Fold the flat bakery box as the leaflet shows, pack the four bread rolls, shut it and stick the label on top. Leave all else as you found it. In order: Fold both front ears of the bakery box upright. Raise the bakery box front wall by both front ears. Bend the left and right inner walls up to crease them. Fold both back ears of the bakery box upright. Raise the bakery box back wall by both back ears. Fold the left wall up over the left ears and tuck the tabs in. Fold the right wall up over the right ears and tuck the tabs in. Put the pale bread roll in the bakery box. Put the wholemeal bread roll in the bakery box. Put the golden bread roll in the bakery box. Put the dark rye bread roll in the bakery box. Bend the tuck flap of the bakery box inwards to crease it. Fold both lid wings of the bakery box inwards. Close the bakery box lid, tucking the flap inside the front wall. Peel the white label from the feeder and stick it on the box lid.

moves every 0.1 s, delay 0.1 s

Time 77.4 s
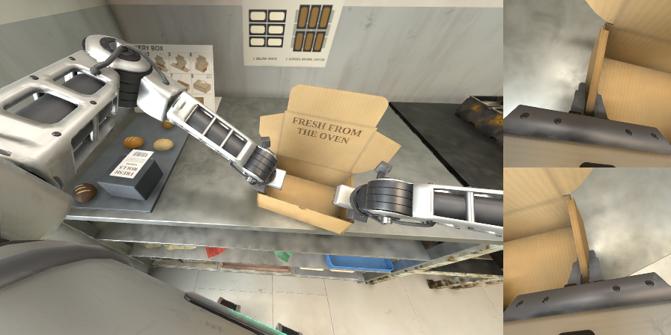C549 R571610315517588544593500464008e618533256 L515612337517588544593501464009e447524328 E519549

hold
hold
hold
R499506502499500501508e498500503
R499511502e497502504
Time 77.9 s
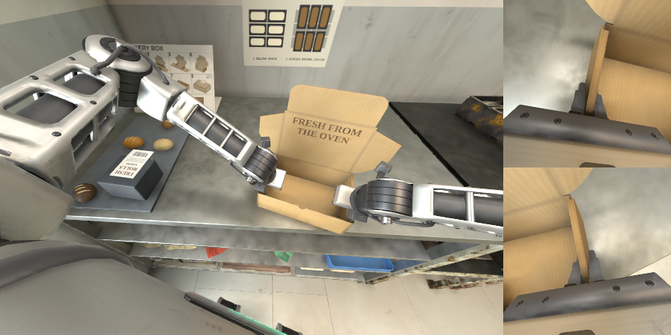C549 R571610315517588544593500464008e618533256 L515612337517588544593501464009e447524328 E519549

R499515501
R499518501
R499518501499500501500
R499519501
hold
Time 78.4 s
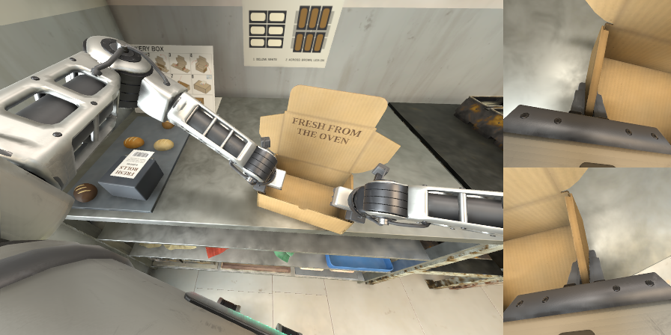C549 R571612316518588544593500464009e617534257 L515612337517588544593501464009e448524328 E519549

hold
hold
hold
hold
R499508501501500500517 L500503500500500500517
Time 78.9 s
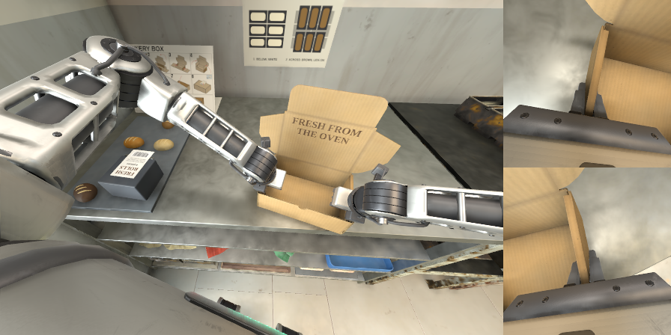C549 R571613315517589543593500463009e617534257 L515612337517588544593501464009e448524328 E519549

R498499500 L499498499
R495480492 L496480491
R493461483501501499504 L492461483500500499504
R498451480502503500500 L486454482498497500500
R507451482502506503510 L482460489495493501508
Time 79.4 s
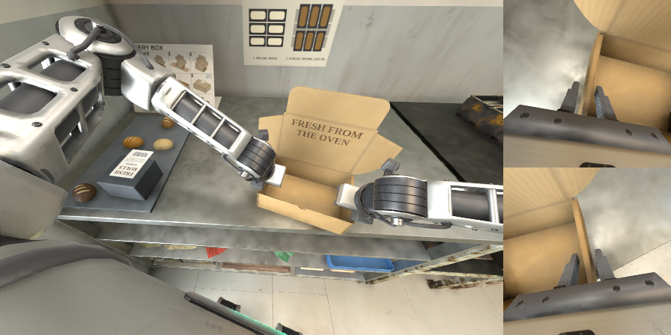C549 R569601310517588543593500463030e619530255 L512601332517589543593500464030e444519327 E519549

R520455488503510505500 L480473500492489501500
R530459493504514506511 L478484508490486500507
R534462497504516507500 L478490512489485500500
R535464499505516508508 L478492513489485500507
R532468500505516508500 L479492512489485501500
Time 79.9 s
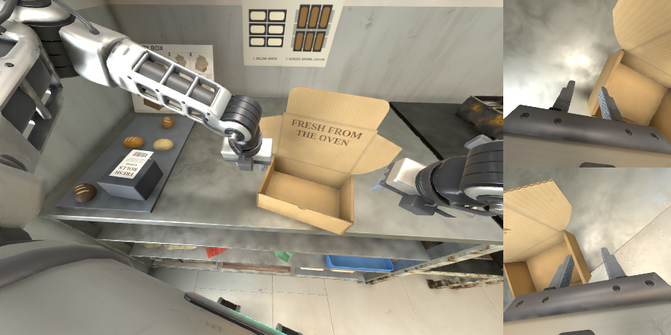C549 R582578305518587545581513443060e627521236 L501589334508595530599496487052e431510324 E519549

R526473502505516508504 L479492512490485501507e484496494
R517479506506515508500 L479492513490485500500e484495493
R510485508507514509500e501496492 L478492513489485500507e485499493
R506488510508515509500 L479491512489486500500
R504489510508515508504 L479491512490486500504
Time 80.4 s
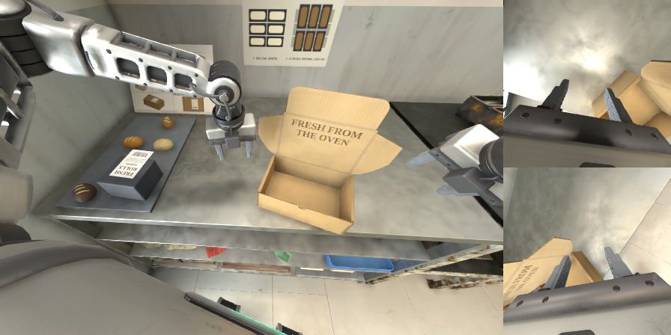C549 R593565307517585550558532425063e629518223 L489584340501599512599497516066e422509320 E519549

R503490510507514509500 L476495513492484500500
R504490510507514509503 L473498515494483500500
R504490510507514509500 L470502516496483500500
R503490511508514508500 L469504516498482500503
R504490511508514508500 L468506516499482499500
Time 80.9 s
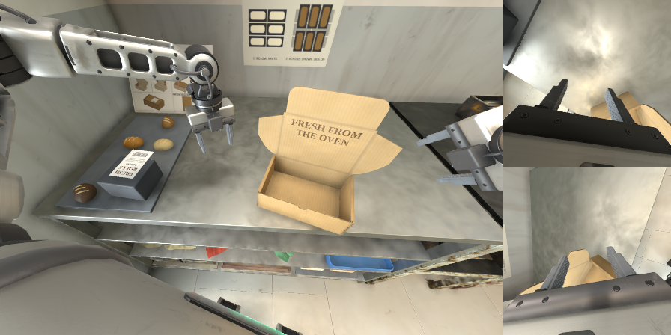C549 R595559312518580557529551419070e629518224 L475582348501600500589500545073e413511316 E519549

R504490510508514509505 L467506517499482499500
R504490509507514509500 L467506517499482499500e485503490
R504490510507514509500 L468506517500482499500
R504490510508515509500 L468506518500482499500
R504490510508515509505 L467506517499482500503
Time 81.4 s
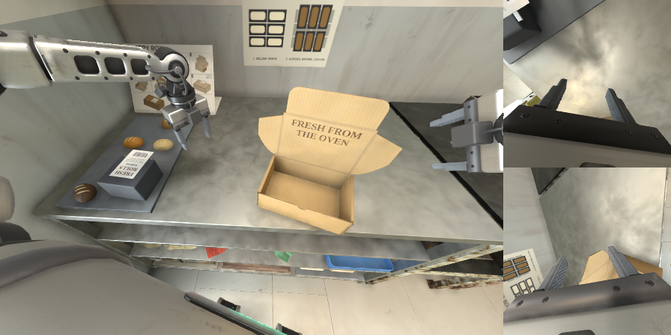C549 R597554318522575563498565424075e628518226 L457586358504600499568499573073e404514311 E519549

R504489510507514508500 L467506517500482500500
R504490509507513508500 L468506517500482499503
R503494505505508505500 L468506517499482499500
L468505517499482499500
L467506517500482499500
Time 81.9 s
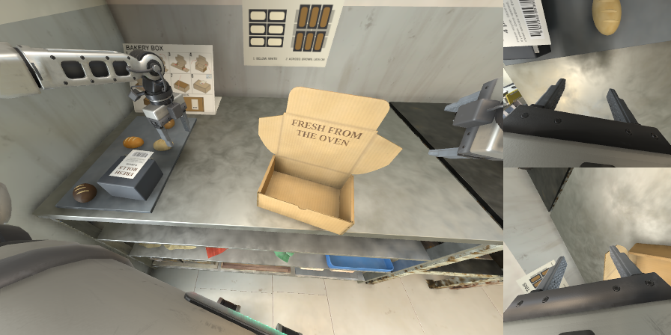C549 R599550322526570566474571434080e628518229 L440589367506600498540499592077e400518308 E519549

L467506517500482499500
L468506517500482499500e502500502
L468506517500483500504e504501504
L468505517500483500500
L470506515499483499500
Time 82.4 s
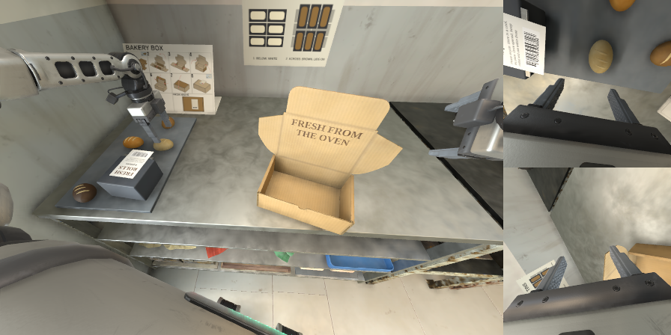C549 R599550322526570566474571434080e628518228 L422592376508600500507500600081e400519308 E519549

L481503510500489499500
hold
hold
hold
L499515505500497500500
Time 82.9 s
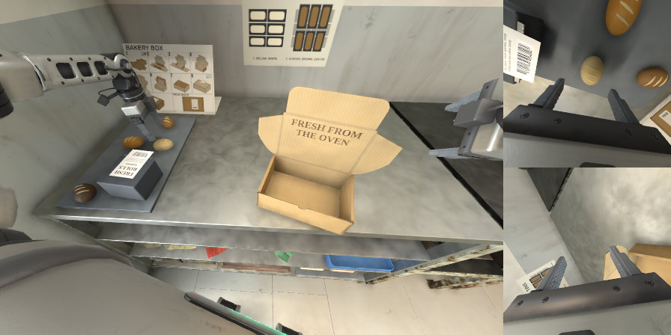C549 R599549322526570566474571434080e628518228 L415593380509600501494500600081e402521310 E519549

L498530508500495500500
L499536507500496500500
L500534503500498500500
L501527501
L501518500
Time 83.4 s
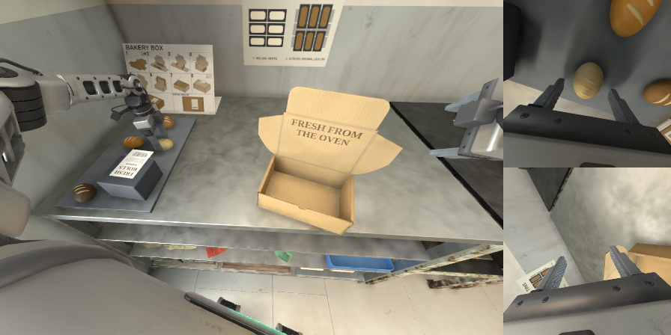C549 R599549322526570566474571434080e628518228 L415608382509600501488500599081e407528314 E519549

L501509500
hold
hold
L500500500500500500465
hold
hold
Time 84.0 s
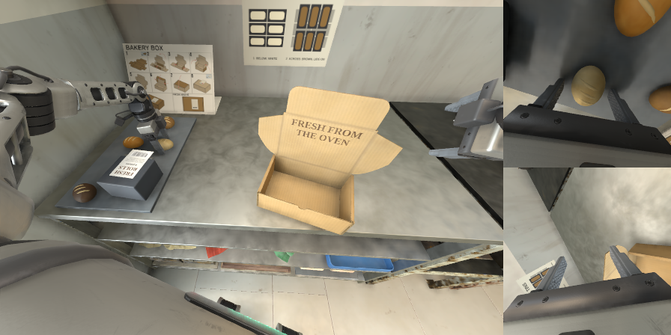C549 R599549322526570566474571434080e628518228 L415612382509600501488500599073e408530315 E519549

hold
L500496500
L500478500500499500500
L503460497500498500500
L517461489500494500500e484475487
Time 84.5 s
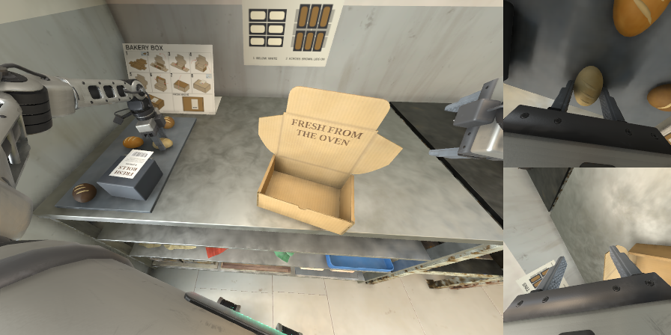C549 R599549322526571566474571434080e628518228 L415608382509600501487500599047e407528314 E519549

R500500500 L532474481500489500500
L541486476500486500500
L544493474500485499500
L545496473501485499500
L545497473500485499500
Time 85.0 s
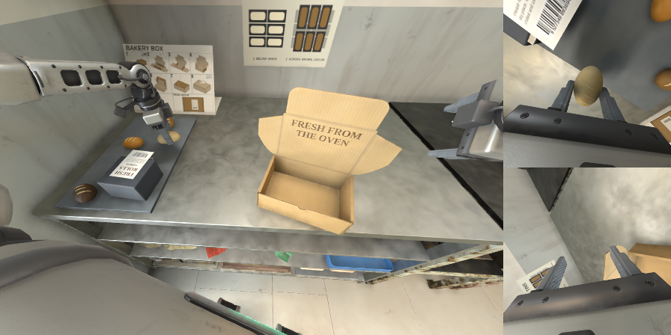C549 R599550322526571566474571434080e628518228 L432595372508600503468499595048e399520307 E519549

L545496473500485499500
L546495473500485499500
L546496473500485499500
L546496474500484499500
L545496474500484499500
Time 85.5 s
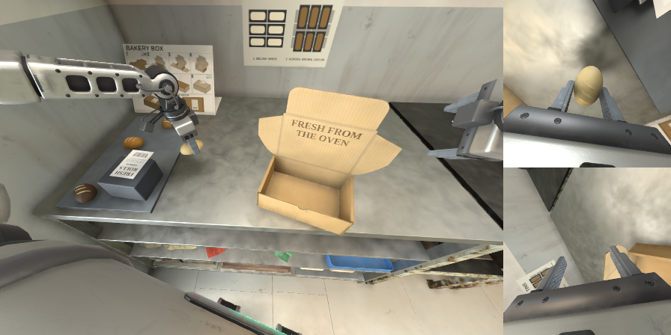C549 R599550322526570566474571434080e628518229 L456593357508599507443499582048e400518308 E519549

L545496473501485499500
L545496473500485499500
L545496473500485499500
L545497474500485499500e534490518
L546497475500486499500
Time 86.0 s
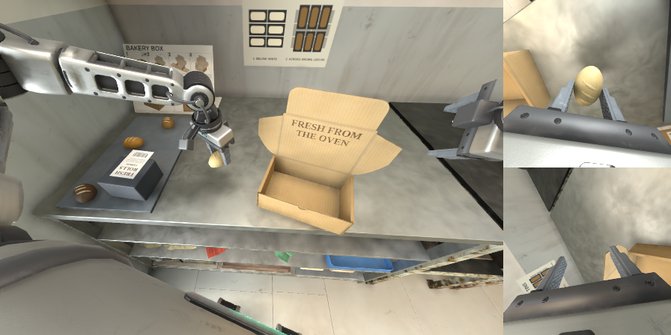C549 R599550322526570566474571434080e628518229 L481591343507599510423499563048e412515316 E519549

L547497478500488499500
L548498480500490499500
L549498482500492499500
L550498483500494499500e550497509
L550499483500495500500e553497505
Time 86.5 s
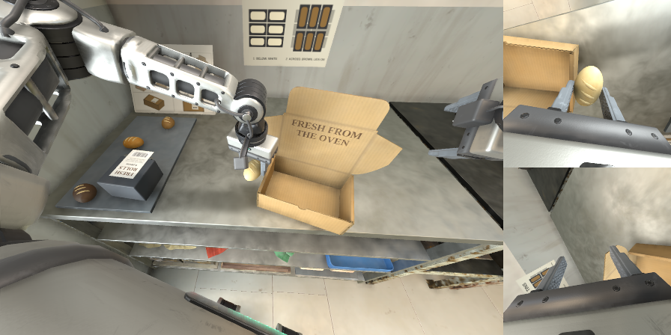C549 R599550322526570566475571434080e628518228 L507589331506599512411500546048e436511325 E519549

L550499484500495500500e553498501
L550499484500495499500e550502498
L546499485501496499500
L528500491
L510500497500499500500
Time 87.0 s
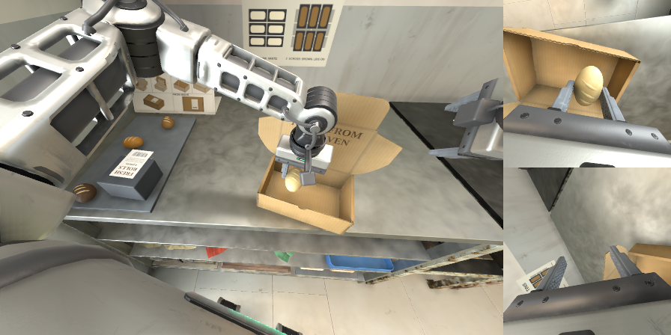C549 R599549322526570566474571434080e628518229 L534589322505599513407499537047e464511325 E519549

hold
L499500500500500499500
hold
hold
L499521499
